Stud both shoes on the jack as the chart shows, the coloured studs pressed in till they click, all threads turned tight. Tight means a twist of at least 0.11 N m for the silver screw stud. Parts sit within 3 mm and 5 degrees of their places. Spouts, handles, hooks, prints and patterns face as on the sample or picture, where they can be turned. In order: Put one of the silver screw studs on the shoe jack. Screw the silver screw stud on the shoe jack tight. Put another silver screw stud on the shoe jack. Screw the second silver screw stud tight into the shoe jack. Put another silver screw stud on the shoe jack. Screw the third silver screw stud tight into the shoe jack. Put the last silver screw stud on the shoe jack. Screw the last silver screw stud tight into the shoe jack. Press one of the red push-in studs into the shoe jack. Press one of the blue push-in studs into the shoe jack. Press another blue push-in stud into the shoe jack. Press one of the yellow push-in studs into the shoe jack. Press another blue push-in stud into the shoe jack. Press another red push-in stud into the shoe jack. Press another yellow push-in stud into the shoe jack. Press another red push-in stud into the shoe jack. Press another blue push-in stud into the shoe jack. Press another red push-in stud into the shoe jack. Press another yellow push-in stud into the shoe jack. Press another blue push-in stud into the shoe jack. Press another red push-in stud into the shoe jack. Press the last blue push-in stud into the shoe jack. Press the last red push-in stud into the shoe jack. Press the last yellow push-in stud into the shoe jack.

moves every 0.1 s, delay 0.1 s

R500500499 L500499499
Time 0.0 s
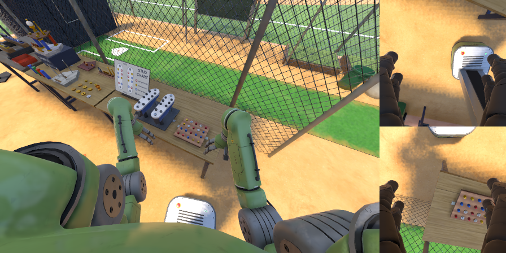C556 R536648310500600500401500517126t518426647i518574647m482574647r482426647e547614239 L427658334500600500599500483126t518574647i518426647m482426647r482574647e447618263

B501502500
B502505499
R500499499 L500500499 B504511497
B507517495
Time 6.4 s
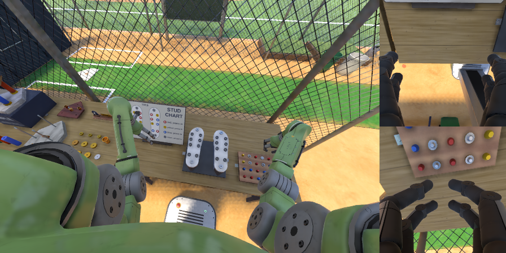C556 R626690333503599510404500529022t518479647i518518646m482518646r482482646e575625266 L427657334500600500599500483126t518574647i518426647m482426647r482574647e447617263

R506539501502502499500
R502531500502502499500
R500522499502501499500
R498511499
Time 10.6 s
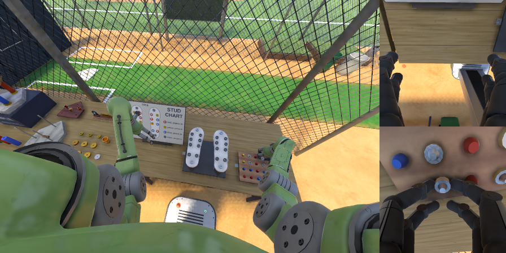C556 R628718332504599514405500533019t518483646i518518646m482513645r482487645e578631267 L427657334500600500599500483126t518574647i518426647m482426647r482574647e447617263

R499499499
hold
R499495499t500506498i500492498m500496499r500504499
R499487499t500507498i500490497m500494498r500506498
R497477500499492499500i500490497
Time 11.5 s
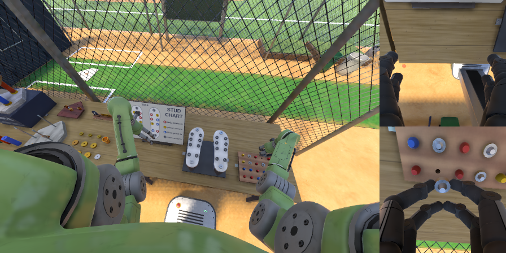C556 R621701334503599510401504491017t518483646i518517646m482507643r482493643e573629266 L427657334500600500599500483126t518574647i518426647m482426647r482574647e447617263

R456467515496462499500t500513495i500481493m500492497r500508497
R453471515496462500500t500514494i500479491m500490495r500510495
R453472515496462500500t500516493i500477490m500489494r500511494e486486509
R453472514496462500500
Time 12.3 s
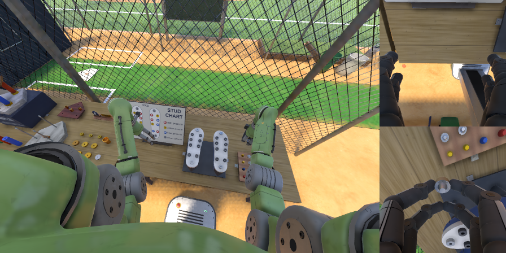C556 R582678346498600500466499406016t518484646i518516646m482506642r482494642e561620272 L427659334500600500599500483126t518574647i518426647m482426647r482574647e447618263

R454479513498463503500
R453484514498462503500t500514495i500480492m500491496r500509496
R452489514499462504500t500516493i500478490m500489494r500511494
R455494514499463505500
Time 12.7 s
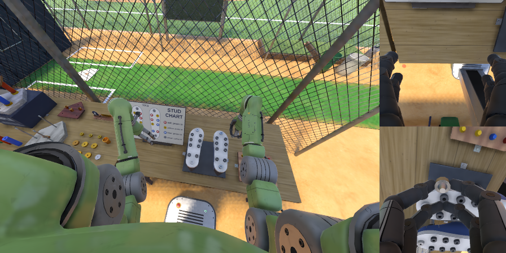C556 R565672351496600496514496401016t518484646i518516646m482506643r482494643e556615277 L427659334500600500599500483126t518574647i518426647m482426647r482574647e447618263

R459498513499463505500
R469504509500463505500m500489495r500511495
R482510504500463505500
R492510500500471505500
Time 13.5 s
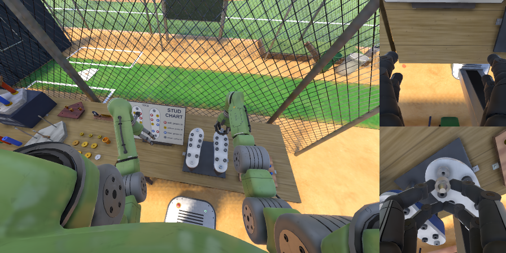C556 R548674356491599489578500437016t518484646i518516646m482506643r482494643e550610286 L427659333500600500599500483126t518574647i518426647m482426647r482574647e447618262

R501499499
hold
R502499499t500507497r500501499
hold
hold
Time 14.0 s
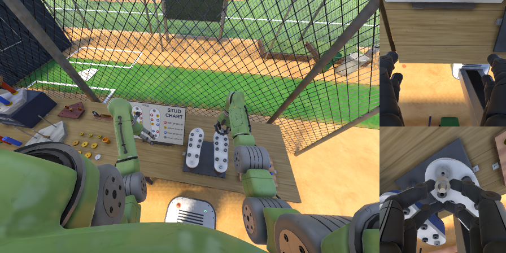C556 R548674356491599489578500437017t518483646i518517646m482507644r482493644e551610285 L427659333500600500599500483126t518574647i518426647m482426647r482574647e447618262

hold
R500504498
R500510498
R500512498
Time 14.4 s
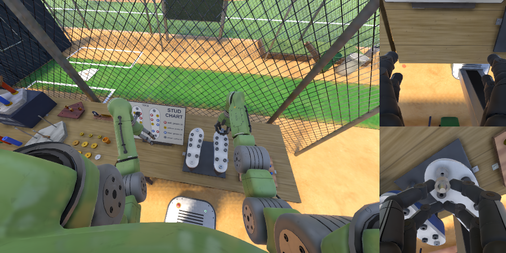C556 R548675356491599490578500437017t518483646i518517646m482507644r482493643e551610285 L427659334500600500599500483126t518574647i518426647m482426647r482574647e447618262

R501511499
R501510499
R500507499
R500505499
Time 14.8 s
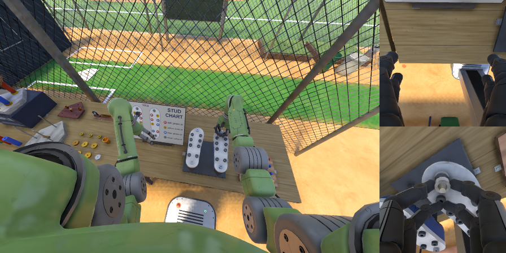C556 R548681356491599489578500437017t518483646i518517646m482507644r482493643e551612286 L427659333500600500599500483126t518574647i518426647m482426647r482574647e447618262

R500504499
Rt500508497i500488495m500498498r500502499
Ri500490496m500499499r500501500
Rt500507498
hold
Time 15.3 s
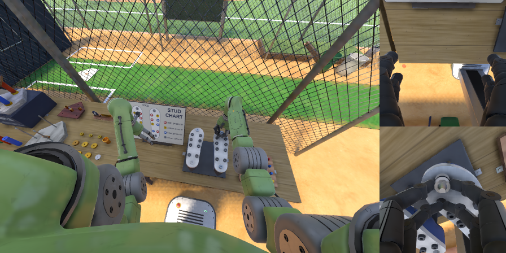C556 R548682356491599490578500437017t518483646i518517646m482507643r482493643e551613286 L427659334500600500599500483126t518574647i518426647m482426647r482574647e447618262

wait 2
R499500501500524500500i500491497m500501500r500499500e501502499
R497500504500549500500
R497500505500559500500
R498500506500559500500t500508497i500489496m500498499r500502499
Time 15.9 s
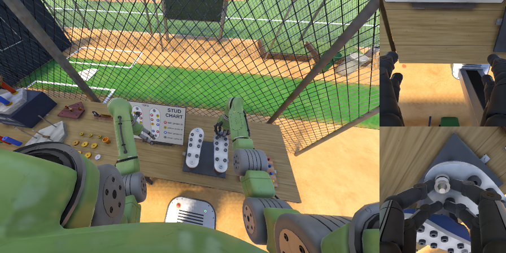C556 R547682358487599496532500405017t518483647i518517646m482508643r482492644e551616284 L427658334500600500599500483126t518574647i518426647m482426647r482574647e447618262

R500500507500560500500t500509497i500488496m500497499r500503499
R502500507501560501500t500510496i500486495m500495498r500505498
R504500506501560501500t500511496i500485495m500495498r500506498
R505500505500560500500t501512495i500483493m500494497r500507497
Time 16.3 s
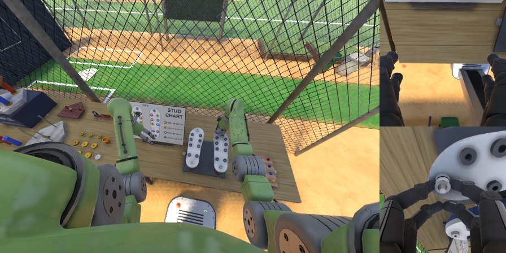C556 R547682362488599508447500415017t518484646i518517646m482507643r482494643e551622280 L427658334500600500599500483126t518574647i518426647m482426647r482574647e447618263

R506500504500560500500r500506497
R507500503500559500500m500494498
R508500501500559500500i500483494
R509500499500560500500
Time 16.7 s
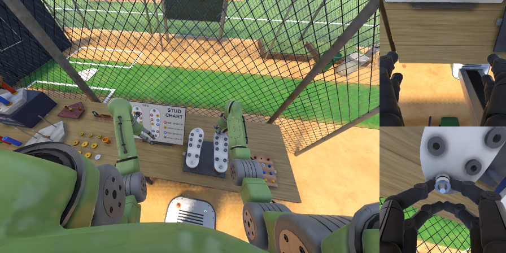C556 R550682364497599513403501475016t519484646i518517646m482506643r482494643e550625278 L427658334500600500599500483126t518574647i518426647m482426647r482574647e447618262

R508500498501560500500
R508500496501560500500
R507500494500560501500
R506500493500559501500
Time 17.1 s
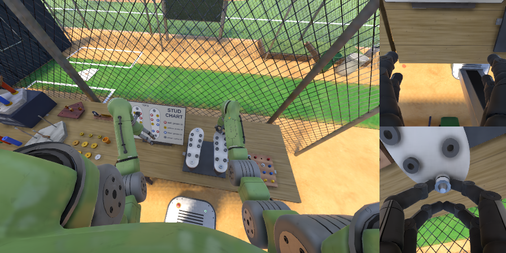C556 R554682363509599511420500560016t519484646i518517646m482506643r482494643e549626279 L427658334500600500599500483126t518574647i518426647m482426647r482574647e447618263

R505500492500559500500
R503500492500560500500t500508497i500487495m500496498r500504498
R501500491500560500500t500503499i500495498m500499499r500501499
R500499492500555500500t500499500i500501500m500501500r500499500
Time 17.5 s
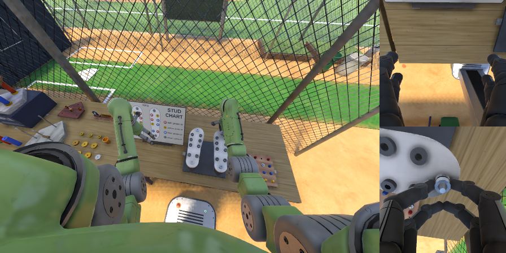C556 R555682360514599501495500600017t519484646i518517646m482506643r482494643e548626282 L427658334500600500599500483126t518574647i518426647m482426647r482574647e447618262

R500499495500535500500t500499500i500501500m500501500r500499500
R501500497500513500500t500498500i500502500m500502500r500498500
Rt500498500i500502500m500503500r500498500
R500499499t500496499i500504500m500504500r500496500
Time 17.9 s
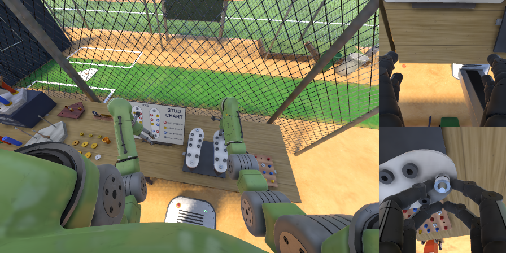C556 R555682358513599495537500593022t519481646i518519646m482508643r482491643e548625284 L427658333500600500599500483126t518574647i518426647m482426647r482574647e447618262

Rt500498500i500503500m500505501r500495501
Ri500501500m500509502r500491502
R500499499m500509503r500491503
Rm500508502r500492502
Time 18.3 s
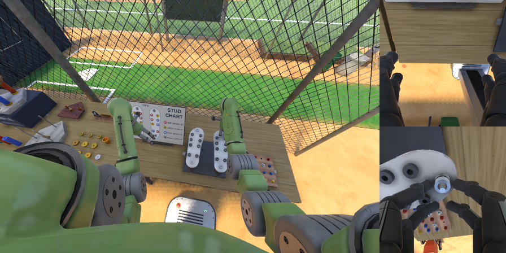C556 R555682358513599495536500593027t519479646i518522646m482515644r482485644e548625284 L427658334500600500599500483126t518574647i518426647m482426647r482574647e447618262

R500499499t500499500
Rm500503501r500497501
hold
hold
R500499502500475500500
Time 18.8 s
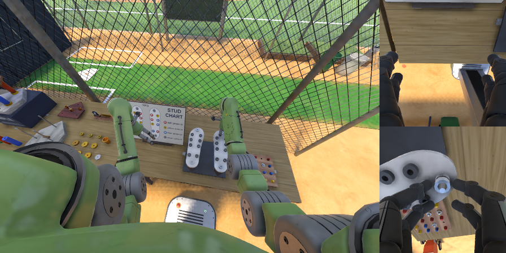C556 R555682358513599495536500593027t519478646i518522646m482522646r482478646e548625284 L427658333500600500599500483126t518574647i518426647m482426647r482574647e447618262

R501499506500450500500
R500499507500440500500
R498500506500440500500
R496500505500440500500
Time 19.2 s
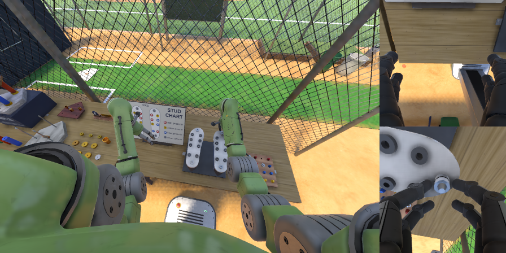C556 R555682361513599504468500595027t519478646i518522646m482522646r482478647e548626282 L427658333500600500599500483126t518574647i518426647m482426647r482574647e447618262

R496499505500439500500
R495499503500439500500
R493499502500440500500
R493499500500440500500
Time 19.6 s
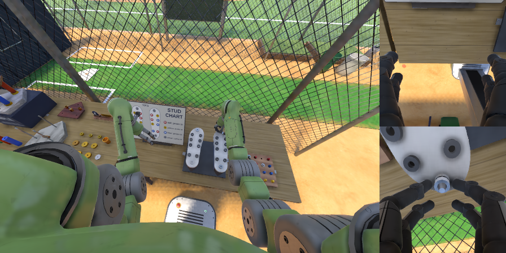C556 R552682364504599513403501524027t519478646i518522646m482522646r482478647e549627278 L427658334500600500599500483126t518574647i518426647m482426647r482574647e447618262

R493498499500439500500
R493499497500439500500
R493499495500439500500
R494498494500439500500
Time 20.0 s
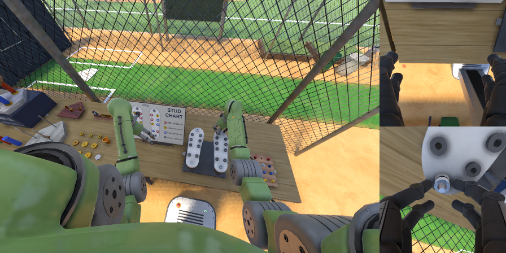C556 R548682363492599511421500439027t519478646i518522646m482522646r482478647e550625279 L427658334500600500599500483126t518574647i518426647m482426647r482574647e447618262

R496498493500439500500
R498498492500439501500
R499499491500440501500
R500498491500440500500
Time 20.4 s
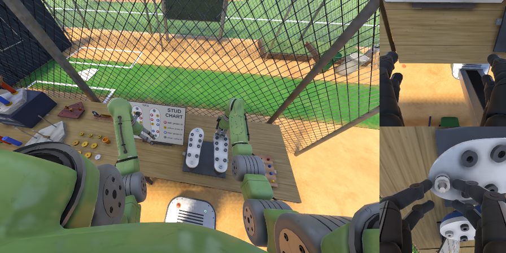C556 R547681360486599502487500401027t519478646i518522646m482522646r482478647e551621281 L427658334500600500599500483126t518574647i518426647m482426647r482574647e447618262

R502498491500439499500
R503498492500439500500
R505498493500439500500
R506499494500439500500
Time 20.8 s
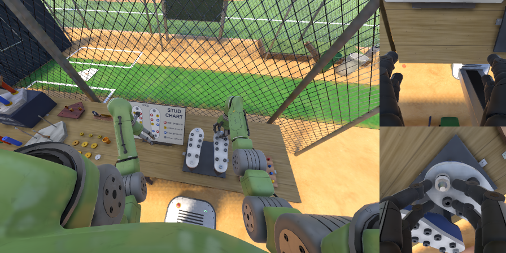C556 R548681356491599489577500436027t519478646i518522646m482522646r482478647e551614286 L427658333500600500599500483126t518574647i518426647m482426647r482574647e447618262

R507499496500439500500t500502500i500498500m500498500r500503500
R508499498500439500500t500504500i500495500m500495500r500505500
R508499499500443500500t500504500r500505500
R505500498500464500500t500504500i500495500m500495500r500505500
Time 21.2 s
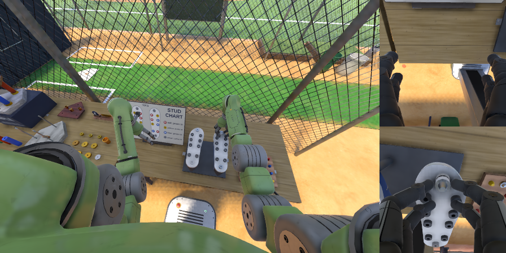C556 R551681356501599486600500509022t519481646i518519646m482519646r482481647e549610287 L427658333500600500599500483126t518574647i518426647m482426647r482574647e447618262

R502500498t500504500i500499500m500495500r500505500
R500499499500498500500t499500500i500499500m500499500r500501500
Rt500508497i500486495m500489495r500511495
R500500499500504500500t500516493i500474488m500478489r500522489
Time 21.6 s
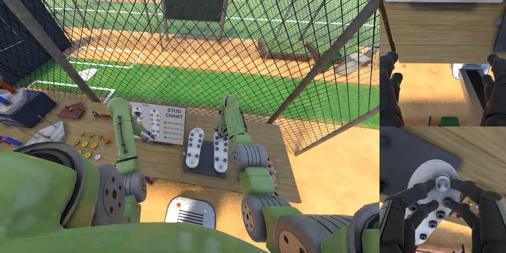C556 R552681356504599487595500530020t518482647i518518647m482515646r482486646e549609287 L427658334500600500599500483126t518574647i518426647m482426647r482574647e447618262

R497500498500525500500t500521489i500467482m500472484r500528484
R494499498500548500500t500521490m500480489r500520489
R493499500501559500500t500522490i500468483m500480489r500520489
R493499502501560500500
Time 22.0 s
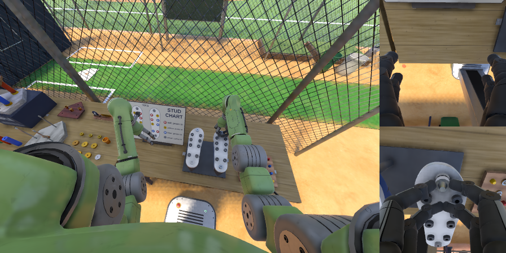C556 R550681355498599486599500484015t518484646i518516646m482505642r482495642e549611287 L427658333500600500599500483126t518574647i518426647m482426647r482574647e447618262

R494498503500560500500
R495498504500560501500
R496499506501561500500
R497499506501561500500
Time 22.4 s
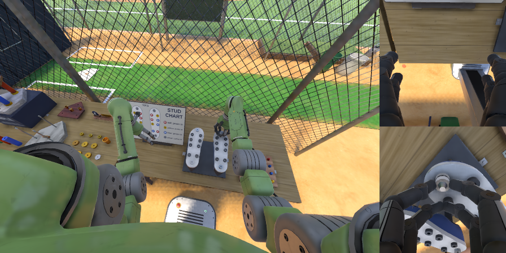C556 R547681357488599493549500413015t518484646i518516646m482505642r482495642e551617285 L427658333500600500599500483126t518574647i518426647m482426647r482574647e447618262

R499499506500560500500
R501499507500560500500
R502499506500561500500
R504499506500561500500
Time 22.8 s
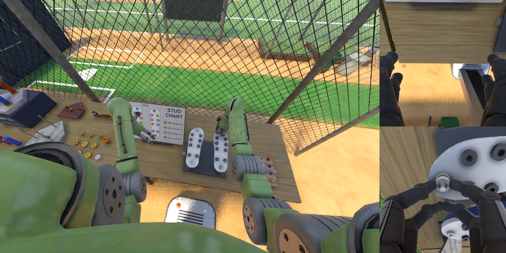C556 R547681361488599505463500407015t518484646i518516646m482505642r482495642e551623281 L427658333500600500599500483126t518574647i518426647m482426647r482574647e447618262

R505499504500560500500
R506498503500560500500
R507499502500561500500
R508499500500561500500
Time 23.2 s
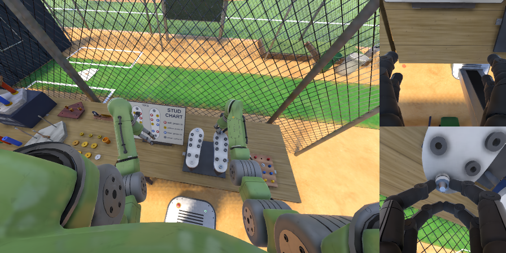C556 R549681364496599513405500470015t518484646i518516646m482505642r482495642e550627279 L427658333500600500599500483126t518574647i518426647m482426647r482574647e447618262

R508498498501560500500
R507499497500561500500
R507499495500561500500
R506499494500561500500
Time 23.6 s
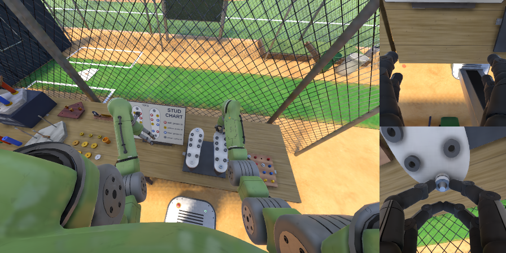C556 R553681363508599511417500556015t518484646i518516646m482505642r482495642e549628279 L427658334500600500599500483126t518574647i518426647m482426647r482574647e447618262

R504498493500560500500
R503498492500560500500t500517493i499475489m500485492r500516492
R501499491500561500500t500506498i500491497m500495498r500506498
R500499492500557500500t500499500i500501500m500501500r500499500
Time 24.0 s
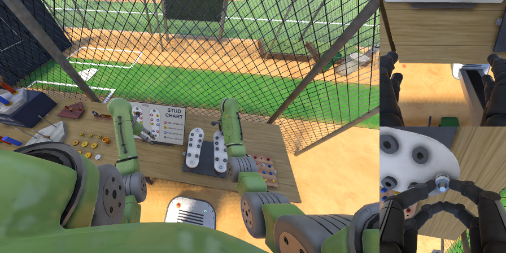C556 R555681360514599501491500600016t518484646i518516646m482505642r482495643e548627282 L427658334500600500599500483126t518574647i518426647m482426647r482574647e447618262

R500499494500536500500t500499500i500501500m500501500
R500499497t500499500i500502500m500501500r500498500
Rt500499500i500502500m500502500r500498500
Rt500497500i500504500m500503500r500497500
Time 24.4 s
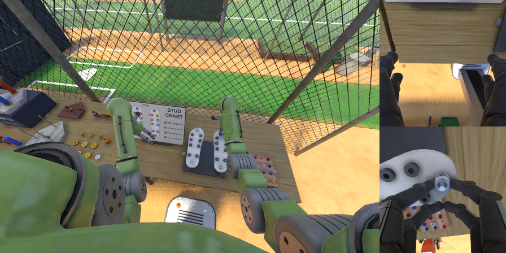C556 R555681358513599495534500594021t518481647i518519647m482508643r482493643e548626284 L427658333500600500599500483126t518574647i518426647m482426647r482574647e447618262

Rt500496499i500503500
Rt500498500i500501500m500506501r500494501
Ri500501500m500508502r500491502
R501499501500483500500m500509503r500491503
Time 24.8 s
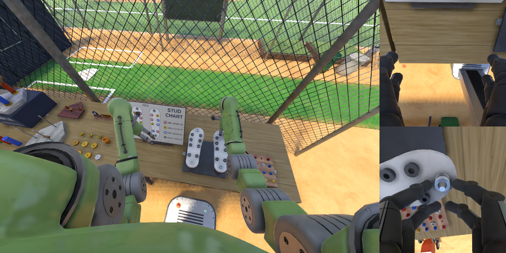C556 R555681358513599495534500594027t518478646i518521647m482512643r482488643e548626284 L427658333500600500599500483126t518574647i518426647m482426647r482574647e447618262

R501499504500458500500m500507502r500492502
R500499506500444500500m500505502
R499499506500440500500m500503501r500497501
R497499506501440500500
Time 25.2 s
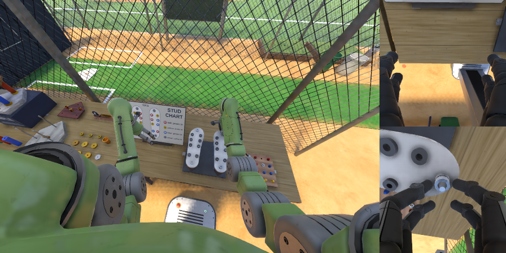C556 R555681361514599503473501596027t518478647i518522647m482520646r482479646e548627282 L427658333500600500599500483126t518574647i518426647m482426647r482574647e447618262

R496500505500440500500
R494500504500440500500m500501500
R494499503500440500500
R493500500500440500500
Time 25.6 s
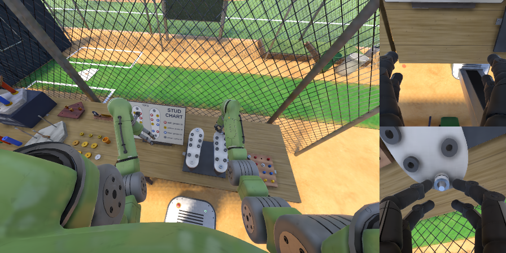C556 R552681364506599513408500540027t518478647i518522647m482522646r482478647e548628279 L427658334500600500599500483126t518574647i518426647m482426647r482574647e447618262

R493499499500439500500
R493499497500439500500
R493499496500440500500
R494500494500440500500
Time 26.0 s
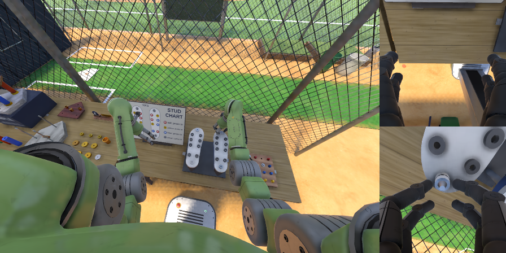C556 R548681363493599512417500444027t518478647i518522647m482522646r482478647e550627279 L427658334500600500599500483126t518574647i518426647m482426647r482574647e447618262

R495499493500440500500
R497499492500440500500
R498500491500439500500
R500499491500439500500
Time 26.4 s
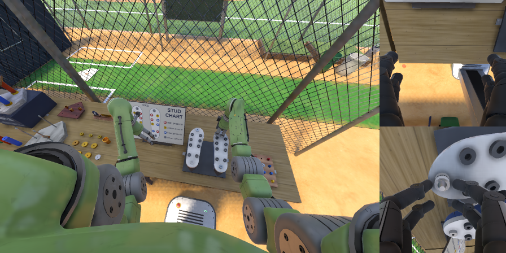C556 R547681360487599503481500402027t518478647i518522647m482522646r482478647e551624281 L427658334500600500599500483126t518574647i518426647m482426647r482574647e447618262

R502499491500440500500
R503499492500440500500
R505499493500440500500
R506499494500439500500
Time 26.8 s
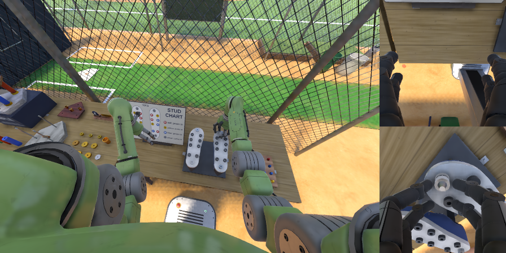C556 R547681357489599491564500423027t518478647i518522647m482522646r482478647e551619284 L427658334500600500599500483126t518574647i518426647m482426647r482574647e447618262

R507499495500439500500t500501500i500499500m500499500r500501500
R508499497500440500500t500505500i500495500m500495500r500505500
R508499498500441500500t500505500
R505499499500457500500t500505500i500495500m500495500r500505500
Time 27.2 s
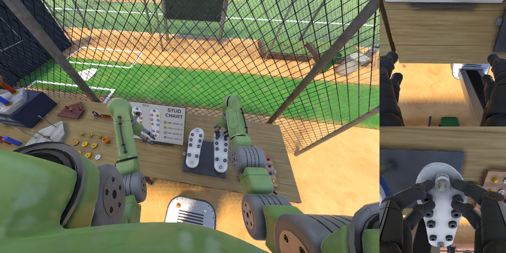C556 R551681355500599486600500502022t518481647i518520647m482520646r482481647e550613287 L427658333500600500599500483126t518574647i518426647m482426647r482574647e447618262

R503500499500481500500t500500499i500498500m500495500r500505500
Rt500502499i500497499m500499499r500502499
Rt500511496i500485494m500487495r500513495
Rt500519492i500474487m500477488r500523488
